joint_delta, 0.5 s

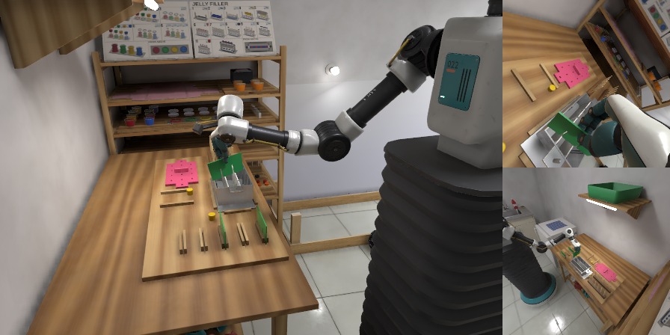R joints 33 16 73 -26 -99 58, 497 -469 198, -17 -7 -98, 24 -97 3, 0, tips 15 40 124, 24 53 125, 7 52 126, -10 42 56, -22 41 51. Torso joints 455. Base. Camera 674 605 630, -22 -89 -39, -97 25 -2

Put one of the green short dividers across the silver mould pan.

R548521387473452622500t502517493i499494497m499490495r499500501l501499501 B500500500
